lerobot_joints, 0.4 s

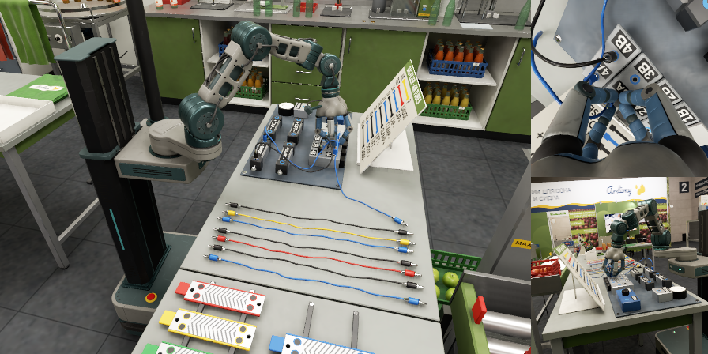R joints 27 -65 34 85 28 57 -71, 617 115 919, 17 -19 -97, 10 98 -18, 10, tips 0 -16 154, 12 0 153, 0 12 154, -23 0 156. Torso joints 566. Base. Camera 571 -1043 1584, -14 80 -59, 99 17 -1
{"j1.pos": 27.1, "j2.pos": -65.2, "j3.pos": 33.9, "j4.pos": 85.3, "j5.pos": 28.1, "j6.pos": 56.7, "j7.pos": -71.2, "grip.pos": 6, "thumb_x.pos": 0.0, "thumb_y.pos": -16.5, "thumb_z.pos": 153.7, "index_x.pos": 12.0, "index_y.pos": 0.0, "index_z.pos": 153.3, "middle_x.pos": 0.0, "middle_y.pos": 12.5, "middle_z.pos": 153.5, "ring_x.pos": -23.2, "ring_y.pos": 0.0, "ring_z.pos": 156.2, "t1.pos": 566.1, "forward.pos": 0.0, "left.pos": 0.0, "turn_left.pos": 0.0}

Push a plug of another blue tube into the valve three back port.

{"j1.pos": 23.5, "j2.pos": -59.6, "j3.pos": 28.8, "j4.pos": 80.0, "j5.pos": 30.2, "j6.pos": 67.6, "j7.pos": -76.8, "grip.pos": 36, "thumb_x.pos": 0.0, "thumb_y.pos": -41.0, "thumb_z.pos": 157.3, "index_x.pos": 38.1, "index_y.pos": 0.0, "index_z.pos": 157.2, "middle_x.pos": 0.0, "middle_y.pos": 38.0, "middle_z.pos": 156.9, "ring_x.pos": -41.4, "ring_y.pos": 0.0, "ring_z.pos": 157.3, "t1.pos": 566.3, "forward.pos": 0.1, "left.pos": 0.0, "turn_left.pos": 0.0}
